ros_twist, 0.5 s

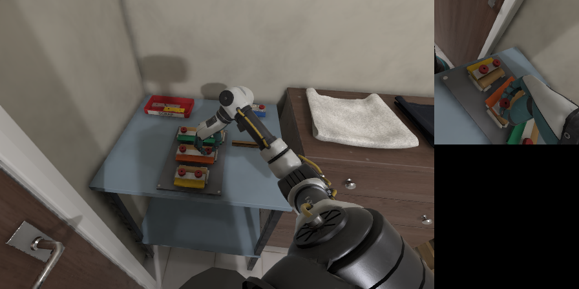R 476 -364 60, 0 0 -100, 45 89 0, 18, tips 14 31 124, 24 63 125, 7 64 125, -10 43 56, -22 42 51. Base. Head -39 44. Camera 69 -56 611, 53 -45 -72, -63 -77 2

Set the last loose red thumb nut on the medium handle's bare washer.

twist: {linear: {x: -0.001, y: 0.000, z: 0.001}, angular: {x: -0.01, y: -0.01, z: -1.85}}
gripper: {position: 0.003}
thumb: {thumb_x: 0.003, thumb_y: 0.002, thumb_z: 0.000}
index: {index_x: -0.002, index_y: -0.001, index_z: 0.001}
middle: {middle_x: 0.000, middle_y: 0.000, middle_z: 0.000}
ring: {ring_x: 0.000, ring_y: 0.000, ring_z: 0.000}
little: {little_x: 0.000, little_y: 0.000, little_z: 0.000}
cmd_vel: {linear: {x: 0.000, y: 0.000}, angular: {z: 0.002}}
head: {pan: 0.00, tilt: 0.00}
